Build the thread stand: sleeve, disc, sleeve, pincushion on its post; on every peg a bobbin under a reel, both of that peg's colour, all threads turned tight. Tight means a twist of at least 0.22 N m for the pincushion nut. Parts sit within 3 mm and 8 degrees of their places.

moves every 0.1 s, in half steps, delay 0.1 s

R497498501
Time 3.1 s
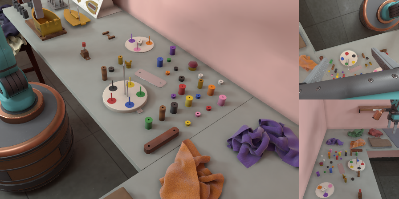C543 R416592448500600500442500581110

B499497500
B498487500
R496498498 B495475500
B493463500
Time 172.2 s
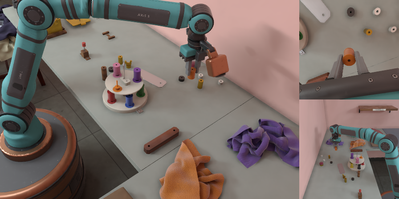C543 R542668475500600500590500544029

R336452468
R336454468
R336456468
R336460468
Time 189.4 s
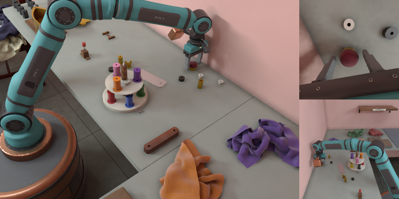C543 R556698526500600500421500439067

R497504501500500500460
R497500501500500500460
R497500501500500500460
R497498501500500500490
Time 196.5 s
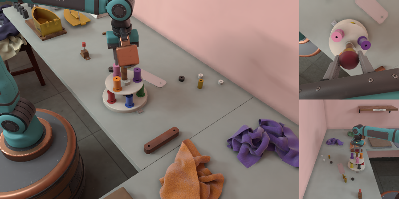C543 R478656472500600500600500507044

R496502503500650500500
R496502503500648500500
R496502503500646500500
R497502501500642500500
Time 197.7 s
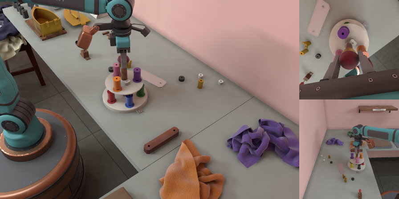C543 R478657472500600500513500401044

R497502501500492500500
R497500501500454500500
R497496501500412500500
R497496501500378500500
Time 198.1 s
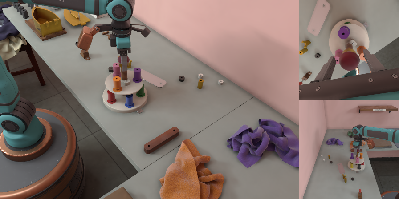C543 R478657473500600500519500402072

R497496501500362500500
R497498501498356499500
R497498501499354497500
R497498501499354497500
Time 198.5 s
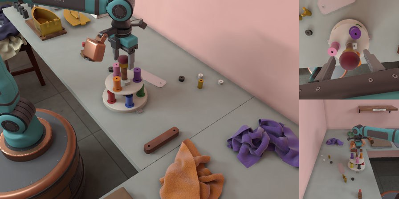C543 R478657473499600500579501438072

R496496500500354500500
R496496500500354500500
R497498501500354500500
R498498499500354500500
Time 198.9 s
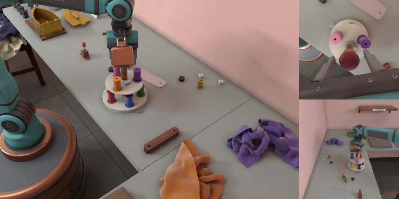C543 R478657473500600500599500515072

R498498499501354498500
R498498499501354498500
R497496501501354498500
R497496501501354498500
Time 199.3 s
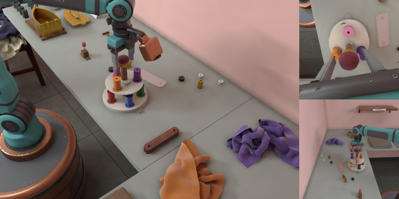C543 R478657472499600500557500582072

R497496501500354500500
R497498501500356500500
R497498501500356500500
R497498501501354498500
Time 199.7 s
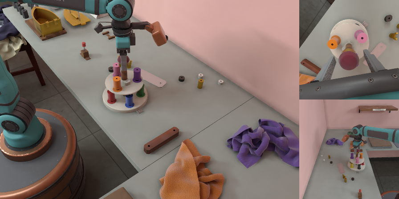C543 R478657473500600500479500598072

R496498498500354500500
R496498498500354500500
R497498501500354500500
R497498501500354500500
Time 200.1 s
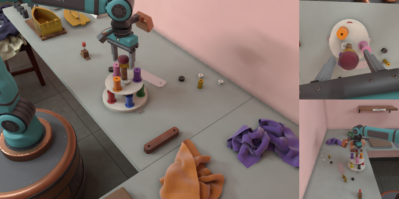C543 R478657472500600500415500552072

R497496501500358500460
R497498501500390500460
R497498501499438502460
R497498501499508502490
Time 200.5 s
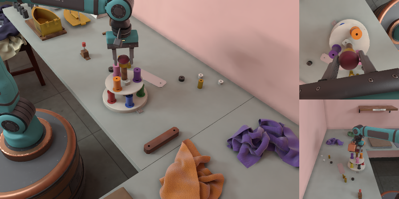C543 R478657473501600500403501478045

R497498501500572500490
R497498501502616501490
R497498501502636501500
R496498500502642501500
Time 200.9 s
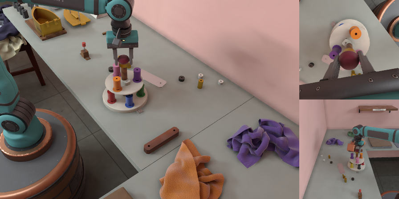C543 R478657473501600500400501499044

R496498500502644501500
R496498500502646501500
R496498500502646501500
R496498500502646501500
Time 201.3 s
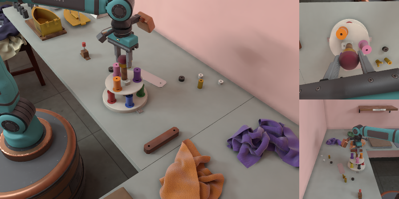C543 R478657472500600500430500571044

R496498500503646499500
R495498502501646498500
R495498502501646498500
R495498502503646499500
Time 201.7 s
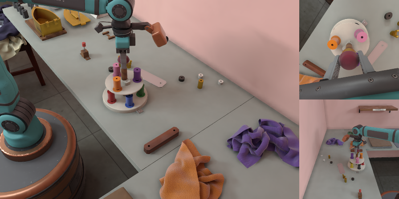C543 R478657472500600499504501600044

R495498502503648499500
R496498503503648499500
R496496503501646498500
R496496503501646498500
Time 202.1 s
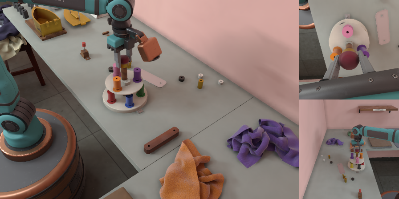C543 R478657472500600499576501565044

R496496503501646498500
R496496503501646498500
R496496503501646498500
R496496503501646498500
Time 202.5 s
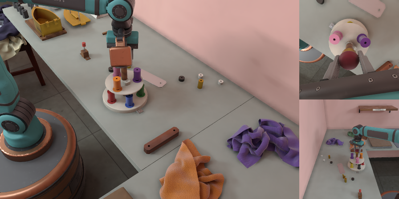C543 R478657472499600500599501490044

R496496503501646498500
R496496503499646497500
R499496502498646499500
R499496502498618499500
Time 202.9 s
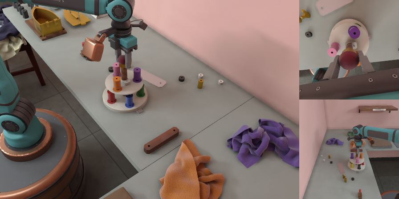C543 R478657472500600500561501421044

R499496502498574499500
hold
hold
hold
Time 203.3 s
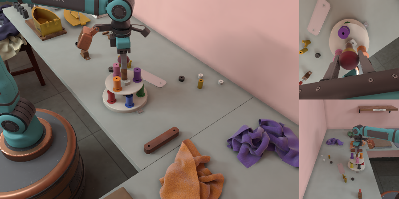C543 R478657472500600501514501401044

hold
R497496501498500499528
R497496501498492499500
R497496501498454499500
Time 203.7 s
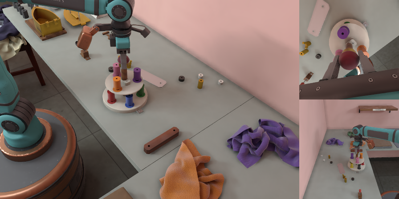C543 R478657472500600500512500401057

R497498501500410500500
R497498501500376500500
R498498499500360500500
R498498499500356500500
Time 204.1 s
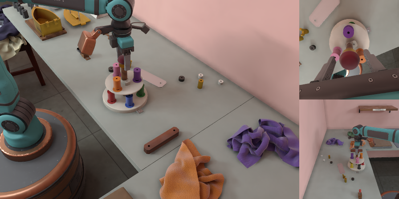C543 R478657473500600500548500412072

R497496501498354499500
R497496501498354499500
R497496501499354497500
R497498501501354498500
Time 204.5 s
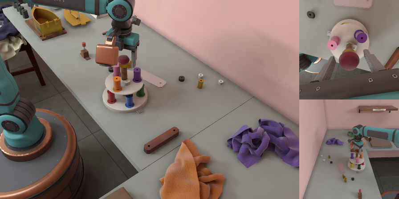C543 R478657473500600500597500475072

R497498501500354500500
R497498501500356500500
R497498501500356500500
R496498498501354498500
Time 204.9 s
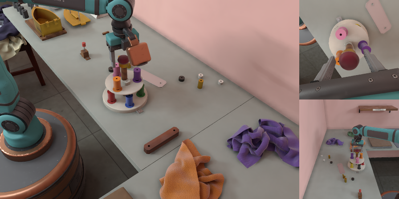C543 R478657473499600500585500553072

R496498498501354498500
R496496500501354498500
R497496501500354500500
R497496501500354500500
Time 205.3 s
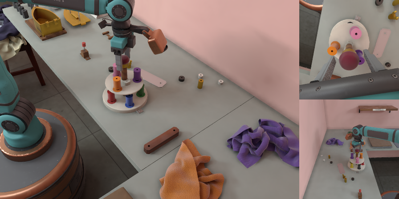C543 R478657472500600500520500598072

R497498501500354500500
R497498501500354500500
R497498501500354500500
R498498499500354500500
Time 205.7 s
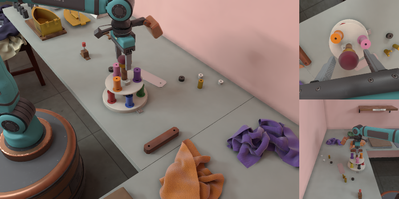C543 R478657473500600500442500582072

R498498499500354500500
R498498499500354500500
R497498501500358500460
R497498501500392500460
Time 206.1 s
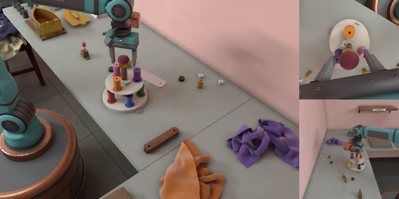C543 R478657472501600500401501514072

R497496501499438502460
R497496501501508503460
R497496501501572503490
R497496501502616501490
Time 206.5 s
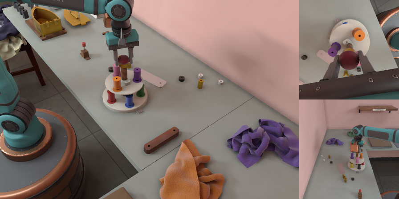C543 R478657473501600500404501471044

R496496500499636502490
R496496500499644502500
R496496500500644500500
R496496500502646501500
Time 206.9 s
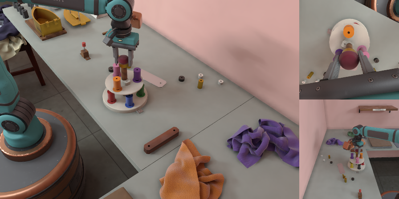C543 R478657473501600500407501538044

R496496500502646501500
R496496500502646501500
R496496500502646501500
R495496502502646501500
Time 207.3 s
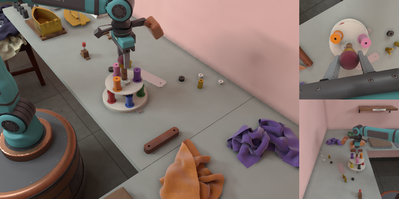C543 R478657472500600500464501593044

R495496502503646499500
R495496502503646499500
R495496502501646498500
R496496503501646498500
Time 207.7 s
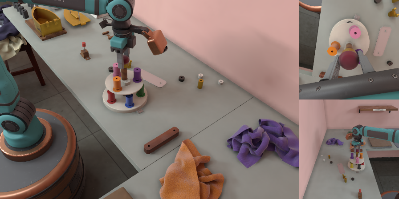C543 R478657472500600499543501590044

R496496503501646498500
R496496503501646498500
R496496503501646498500
R496496503501646498500
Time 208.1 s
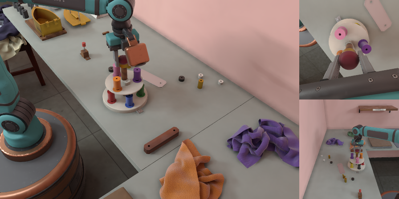C543 R478657472499600499595501530044

R496496503501646498500
R496496503501646498500
R498496504501646498500
R498496504499648497500
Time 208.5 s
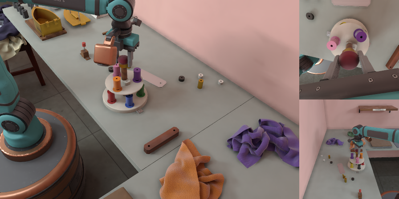C543 R478657472499600500587501451044

R499496502499646497500
R499496502499618497500
R499496502499574497500
hold
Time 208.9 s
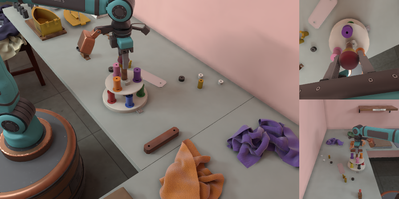C543 R478657472499600501527501404044

hold
hold
hold
hold
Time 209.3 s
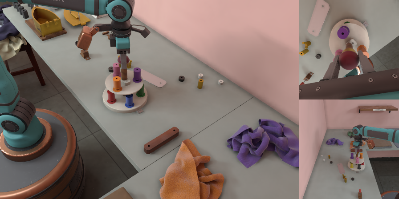C543 R478657472500600501512501401044

R499496502498498499528
R499496502498492499500
R497496501498454499500
R496496500498410499500
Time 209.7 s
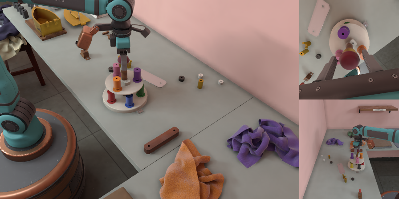C543 R478657473500600500513500401073

R496496500500376500500
R497498501500362500500
R498498499500356500500
R498498499500354500500
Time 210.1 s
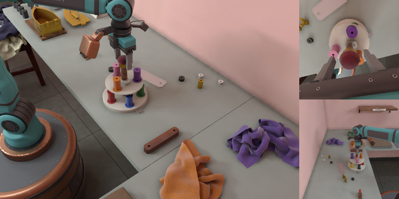C543 R478657473500600500564500424072

R497496501498354499500
R497498501499354497500
R497498501501354498500
R497498501500354500500
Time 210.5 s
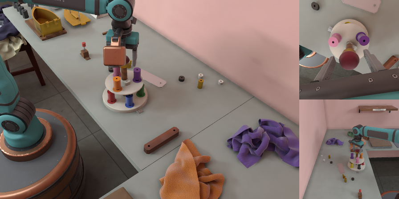C543 R478657473500600500600500494072

R497498501500354500500
R497496501498354499500
R497496501501354498500
R498496499501354498500
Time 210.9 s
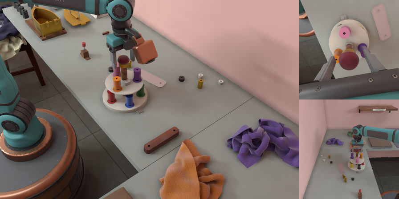C543 R478657473499600500572501569072

R498498499501354498500
R496498498500354500500
R496498500500356500500
R497498501500356500500
